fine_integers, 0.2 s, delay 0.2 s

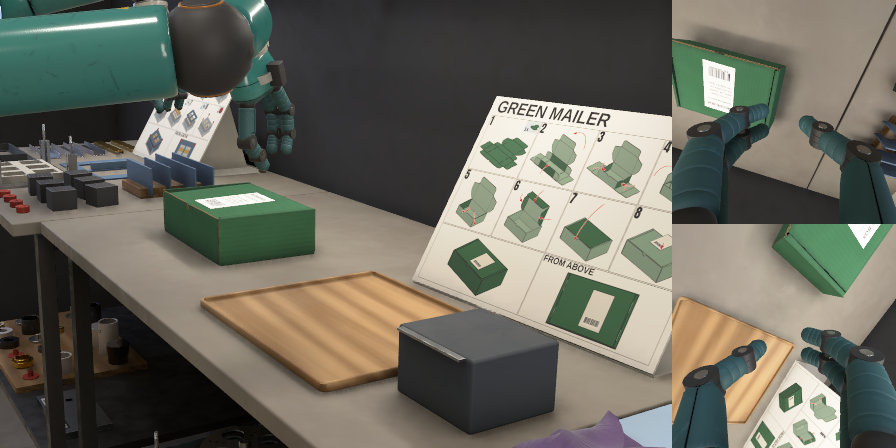R 558 -70 193, 31 16 -94, 76 55 34, 35, tips 0 -27 146, 12 25 147, -12 25 147. L 565 352 223, 7 -18 -98, -14 97 -18, 30, tips 0 24 146, 12 -23 147, -12 -23 147. Base. Camera -10 -1194 385, 50 83 -23, 86 -51 1
55814,-7024,19321,13372,25844,4265,3471,0,-2664,14560,1152,2527,14674,-1151,2505,14693,56480,35201,22335,-2289,30649,-2811,2989,0,2401,14569,1152,-2299,14680,-1151,-2297,14652,0,0,0

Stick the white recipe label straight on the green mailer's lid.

done
